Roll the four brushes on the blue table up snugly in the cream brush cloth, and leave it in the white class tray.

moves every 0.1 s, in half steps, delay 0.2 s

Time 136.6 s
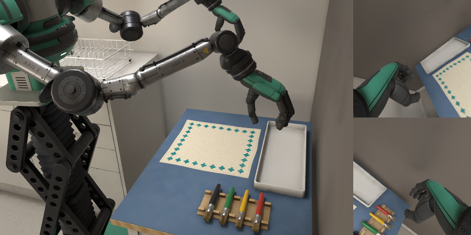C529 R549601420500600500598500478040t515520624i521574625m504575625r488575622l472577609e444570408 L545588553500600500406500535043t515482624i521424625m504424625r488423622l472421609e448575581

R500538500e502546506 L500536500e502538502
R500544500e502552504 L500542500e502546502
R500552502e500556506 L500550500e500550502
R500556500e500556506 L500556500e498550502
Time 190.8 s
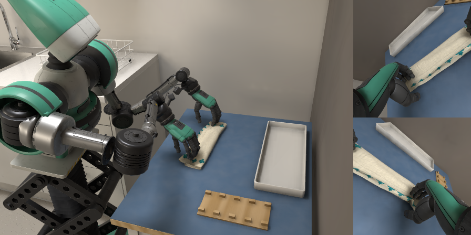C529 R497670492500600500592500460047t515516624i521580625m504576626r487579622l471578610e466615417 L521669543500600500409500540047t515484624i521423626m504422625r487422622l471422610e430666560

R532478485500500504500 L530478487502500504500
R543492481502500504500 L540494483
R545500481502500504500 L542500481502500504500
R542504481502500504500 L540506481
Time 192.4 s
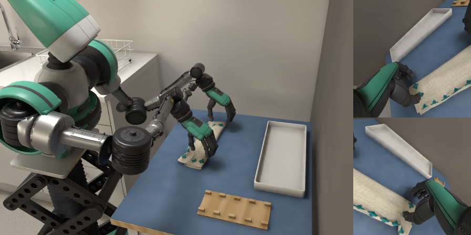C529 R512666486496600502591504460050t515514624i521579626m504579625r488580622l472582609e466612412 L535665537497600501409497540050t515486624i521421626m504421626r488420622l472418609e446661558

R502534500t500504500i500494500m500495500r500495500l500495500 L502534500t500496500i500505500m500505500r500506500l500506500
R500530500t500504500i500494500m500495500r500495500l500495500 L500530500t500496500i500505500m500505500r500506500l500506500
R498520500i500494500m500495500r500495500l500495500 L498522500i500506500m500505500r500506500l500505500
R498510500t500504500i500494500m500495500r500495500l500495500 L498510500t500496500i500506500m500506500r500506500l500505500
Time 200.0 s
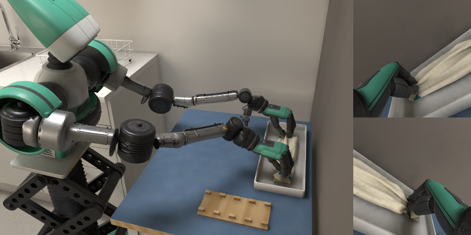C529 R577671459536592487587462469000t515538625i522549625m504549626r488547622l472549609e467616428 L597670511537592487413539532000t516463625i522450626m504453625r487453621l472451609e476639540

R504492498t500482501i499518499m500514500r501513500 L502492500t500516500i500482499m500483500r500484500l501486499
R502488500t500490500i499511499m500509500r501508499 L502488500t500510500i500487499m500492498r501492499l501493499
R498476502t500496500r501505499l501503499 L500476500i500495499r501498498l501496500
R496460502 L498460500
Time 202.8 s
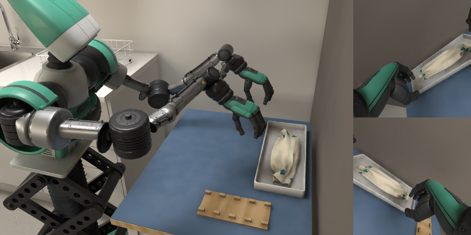C529 R549640470514599495593485467033t515523625i521570625m504570625r488571622l472573609e467600411 L570639523514599495407515533034t515478624i521429626m504428625r487428622l472426610e473640553

R434500420e459502405 L520522429502500504500t500518500i500482500m500482500r500484500l500487497
R430500418e451498405 L522524429502500504500m500488500r500488500l500491497
R430498418 L524524429502500506500l499493497
R432500426 L522524427502500506500e521472459
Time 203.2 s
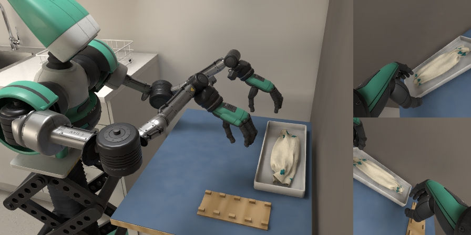C529 R539640458514599495593485467033t515523625i521570625m504570625r488571622l472573609e462602396 L574642511511599496407511534075t515498624i521408626m504408626r487407622l473408608e477638546

R448500441 L522522429502500504500e521466471
R465500461 L522524431502500504500e521460475
R483498480 L524524435502500504500e519458465
L522530439500500504500
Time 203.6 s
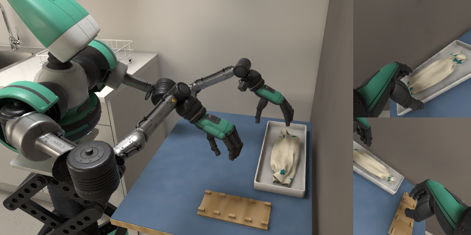C529 R527640443515599495593485467033t515523625i521570625m504570625r488571622l472573609e451602380 L578648497506600498406507534088t515505624i521401626m504402625r487401622l472401605e481632538

L519536451500500502500
L515540466500500502500
L512544482
L510544490
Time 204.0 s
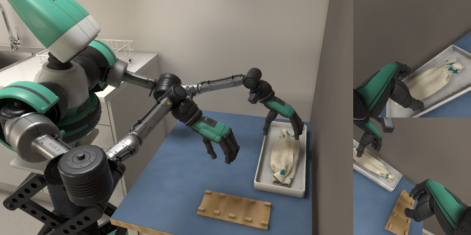C529 R525640441514599495593485467033t515523625i521570625m504570625r488571622l472573609e449602378 L583654485503600499406503534088t515505624i521401626m504401625r487401622l472401605e484624530

L508542496
L506536498
L502528498
L500524500
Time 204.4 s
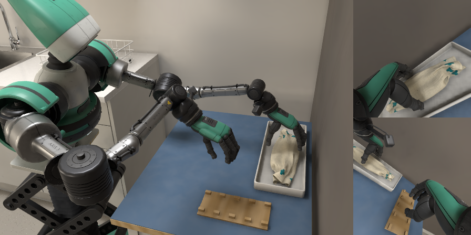C529 R525640441514599495593485467033t515523625i521570625m504570625r488571622l472573609e449602378 L585662482502600499406503534088t515505624i521401626m504401625r487401622l472401605e484623525

L500522500
L500520502
L500518500
L500516502
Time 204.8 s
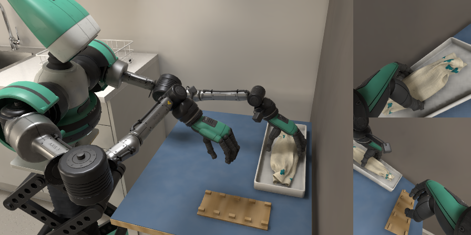C529 R525640441514599495593485467033t515523625i521570625m504570625r488571622l472573609e449602378 L585668482503600499406503534088t515505624i521401626m504401625r487401622l472401605e484623524

L500510500
hold
hold
hold
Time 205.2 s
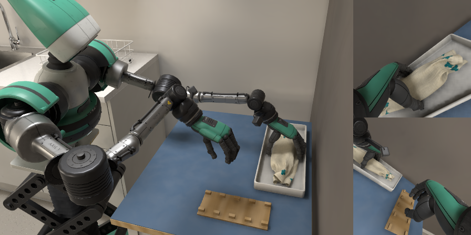C529 R525640441514599495593485467033t515523625i521570625m504570625r488571622l472573609e449602378 L585671482503600499406503534088t515505624i521401626m504402625r487401622l472401605e484624524

hold
L498502500t500494500i500504500m500505500r500504500l501503501
L498502500502500502500t500488500i500510500m500511500r500510500l501508503
Lt500488500i500510500m500512500r500511500
L500500500t500488500i500510500m500512500r500511500l500508503
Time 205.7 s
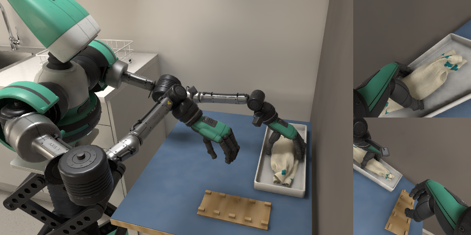C529 R525640441514599495593485467033t515523625i521570625m504570625r488571622l472573609e449602378 L585671482503600499406503534086t515504624i521402626m504402625r487402622l472402606e484624524

L498502500t500488500i500510500m500512500r500511500l500510502
Lt500496500i500510500m500510500r500511500l500508501
Lt500497500i500509500m500505500r500505500
L498502502t500497500i500504500m500504500r500503500l500503500
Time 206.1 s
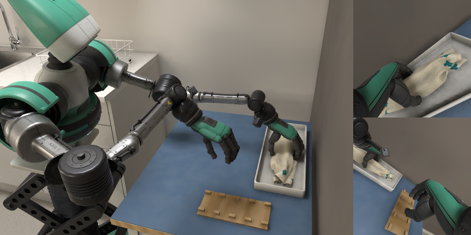C529 R525640441514599495593485467033t515523625i521570625m504570625r488571622l472573609e449602378 L585672482502600500406502534058t515489624i521415626m504417626r487416622l473412609e484623523

Li500503500l500504500
hold
L498502502500500502500t500495500
Li500504499m500503499r500506500l500506500
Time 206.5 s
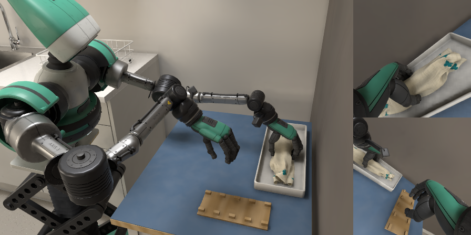C529 R525640441514599495593485467033t515523625i521570625m504570625r488571622l472573609e449602378 L585672482502600500406502534051t515488625i521421626m504421626r487422622l473419610e484624524

Lt500489499i500507499m500504499
L498502500t500484498i500510499m500506499
Lt500485498i500509499r500504499l500502500
L498502502i500508499m500505499r500505499l500504500
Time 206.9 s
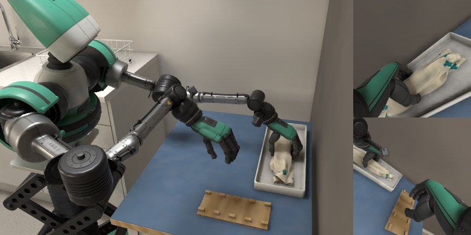C529 R525640441514599495593485467033t515523625i521570625m504570625r488571622l472573609e449602378 L585672482502600499406502534047t516486625i521424625m504423625r487425622l473425609e484624524

L498502502t500495499m500504500r500506500l500505500
Lt500498500l500505500
Lt499500500i500504500r500504500
Li500503500r500504500l500503500
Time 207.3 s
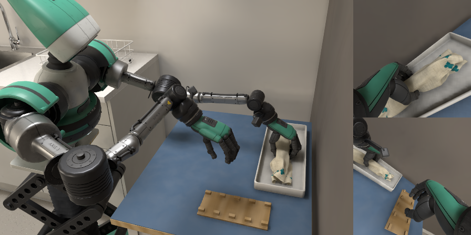C529 R525640441514599495593485467033t515523625i521570625m504570625r488571622l472573609e449602378 L584672482502600499406502534032t516476623i521429625m504428624r487430622l472429610e483624524

Lt499500500
hold
hold
Lt500499500r500502499
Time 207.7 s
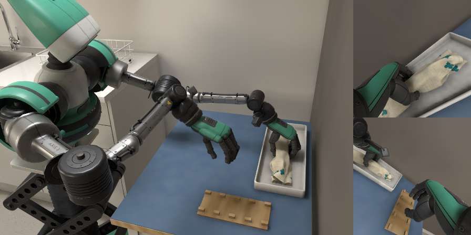C529 R525640441514599495593485467033t515523625i521570625m504570625r488571622l472573609e449602378 L584672482502600500406502534032t515478624i521430625m504430625r487434622l472433610e483624524

Lt500500501i500501500
hold
Lt500499500
Li500502500m500501501r500502500l500501500
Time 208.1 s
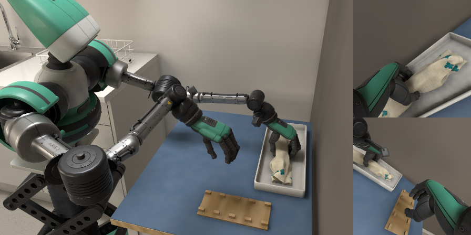C529 R525640441514599495593485467033t515523625i521570625m504570625r488571622l472573609e449602378 L584672482502600500406502534033t515479624i521430625m504431625r487435622l472434610e483624524

Ll500502500
hold
hold
hold
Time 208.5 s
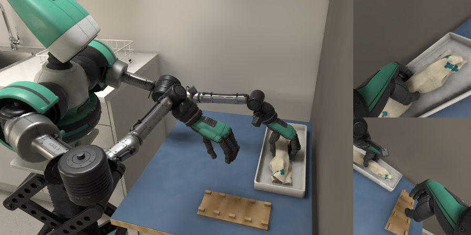C529 R525640441514599495593485467033t515523625i521570625m504570625r488571622l472573609e449602378 L584672482502600499406502534033t515479624i521431626m504431625r487435622l472435610e483624524

hold
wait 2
Lt500499500i500501500m500499500r501500500l500499500
Lt500506501i500493501m500491501r500491501l500492501
Lt500515500i500482500m500481500r500480501l498477500
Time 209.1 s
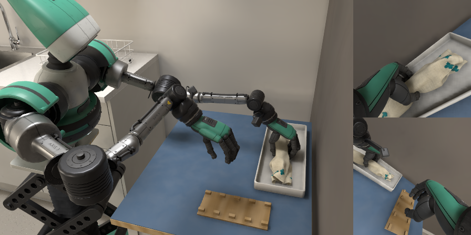C529 R525640441514599495593485467033t515523625i521570625m504570625r488571622l472573609e449602378 L584672482502600499406502534033t515480624i521431626m504432625r487436622l472436610e483624524

L500500500t500518500i500478500r500475500l498474498
Lt500515499i500480499m500482499l500483498
R500500500 L500500500t500507499i500487498m500486499r500489499l503493498
Li500496499m500488499l502497499
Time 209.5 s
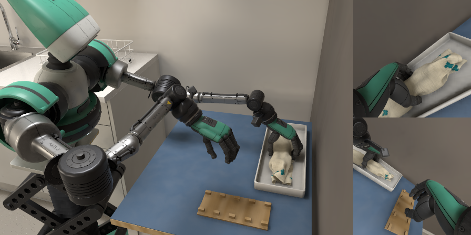C529 R525640441514599495593485467033t515523625i521570625m504570625r488571622l472573609e449602378 L584672482501600500406501534066t515494625i521412626m504415625r487414623l470412609e483624524

Li500501500l501498499
Li500503501m501498500
L500496500m500504501
L500496500m500506501
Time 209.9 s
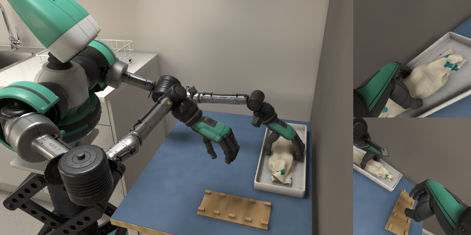C529 R525640441514599495593485467033t515523625i521570625m504570625r488571622l472573609e449602378 L584672482501600500406501534080t515499624i521406625m504402624r487407622l473408608e483624524

L500496500i500501500
L500496500
L500494500
L500490500
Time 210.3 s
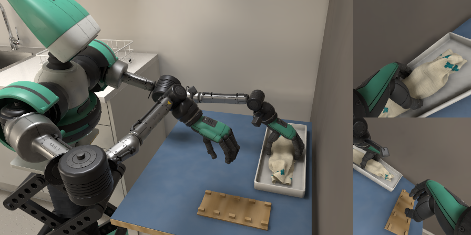C529 R525640441514599495593485467033t515523625i521570625m504570625r488571622l472573609e449602378 L584671482501600500406501534076t515499624i521408626m504407625r487407622l473409608e483624524

L500488500
L500482502
L498470502
L498454500
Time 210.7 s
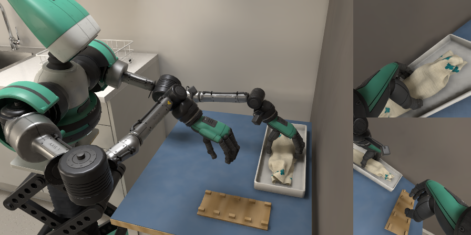C529 R525640441514599495593485467033t515523625i521570625m504570625r488571622l472573609e449602378 L584670482501600500406502534076t515499624i521408626m504407625r487407622l473409608e484624524

L498442500
L492434506
L481432521498500498500
L463434539498500496500
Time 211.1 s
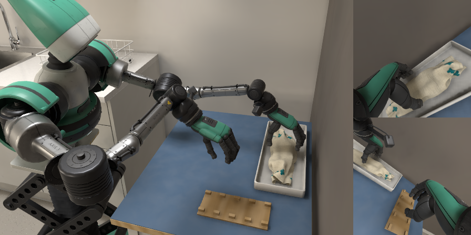C529 R525640441514599495593485467033t515523625i521570625m504570625r488571622l472573609e449602378 L584660483502600500406502534076t515499624i521408626m504407625r487407622l473409608e484623525

L444446562498500494500
L428454574496500492500
L420460580496500492500e458562593
L426464574496500492500
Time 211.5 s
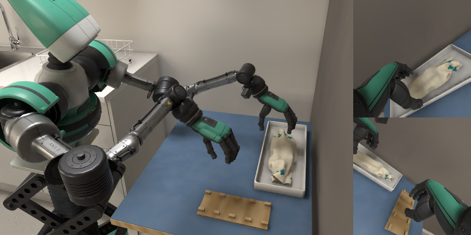C529 R525640441514599495593485467033t515523625i521570625m504570625r488571622l472573609e449602378 L576648491506600498406506534076t515499624i521408626m504407625r487407622l473409608e482630535

L444472560
L463484539498500498500
L482492516
hold
